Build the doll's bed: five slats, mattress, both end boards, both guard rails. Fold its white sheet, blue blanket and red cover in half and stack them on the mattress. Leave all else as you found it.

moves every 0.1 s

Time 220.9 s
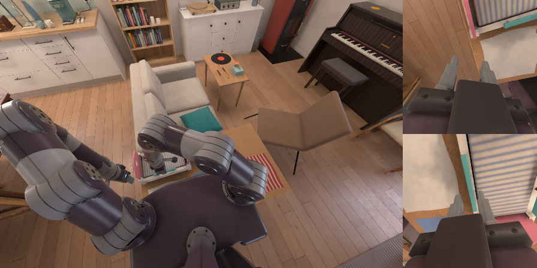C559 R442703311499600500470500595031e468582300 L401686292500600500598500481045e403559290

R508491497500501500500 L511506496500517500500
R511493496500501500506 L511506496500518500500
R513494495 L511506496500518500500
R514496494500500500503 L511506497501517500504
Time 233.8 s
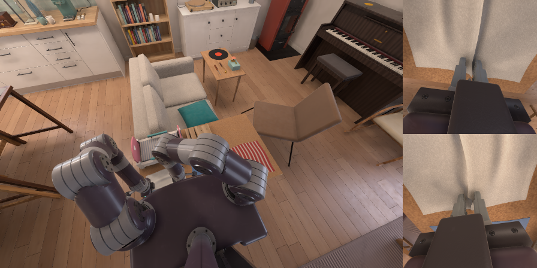C559 R465733301500600500470500595019e470606299 L418733287500600501531501405018e410608300

hold
R502501500500500501493 L501501500500500499494
hold
R502502499500500500496 L501502500500500500496
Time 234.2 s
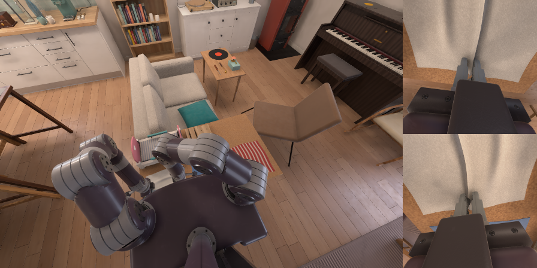C559 R466733301499600500470499595012e470606300 L419733287501600501531501405012e410608300

L501501500
R501501500500500500497 L500501500
L500501500500500500497
R501501500500500500505
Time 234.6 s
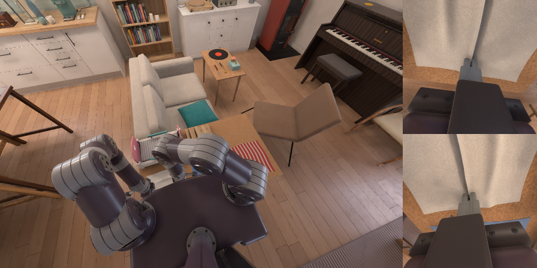C559 R466733301499600500470500595002e470606299 L418733287500600500531500405002e410608300

R501502500 L500501501500500500505
R501501500500500500495 L500501501500500500495
hold
R501502500
